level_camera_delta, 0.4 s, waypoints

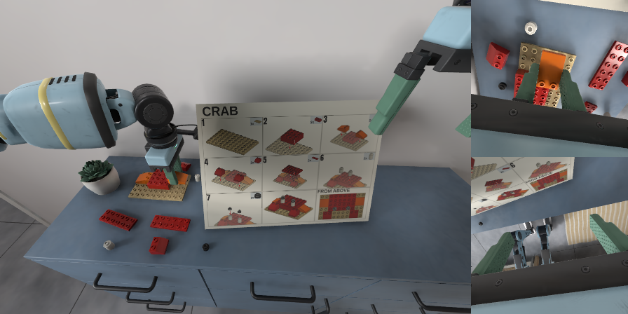R 256 130 203, 0 100 0, 100 0 -5, 110. L -167 373 326, 0 100 0, -7 0 -100, 30. Base. Camera 437, 0 68 73, 100 0 0

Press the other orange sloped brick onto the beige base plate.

R500500500 L498508519501501500487 B500500500
